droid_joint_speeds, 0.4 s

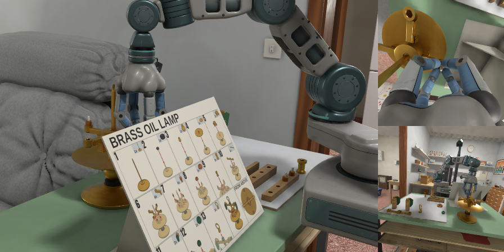R joints 36 -80 37 68 0 75 -107, 537 228 189, 0 0 -100, -87 50 0, 11, tips 0 -14 157, 15 0 157, 0 15 157, -15 0 157. Torso joints 589. Base. Camera -136 1074 498, 52 -81 -26, -84 -55 4

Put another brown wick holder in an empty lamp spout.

[0.00, 0.00, 0.00, 0.00, 0.00, 0.00, 0.00, 0.87, 0.000, -0.020, 0.004, 0.028, 0.000, 0.008, 0.000, 0.025, 0.006, -0.027, 0.000, 0.008, 0.000, 0.000, 0.000, 0.000]
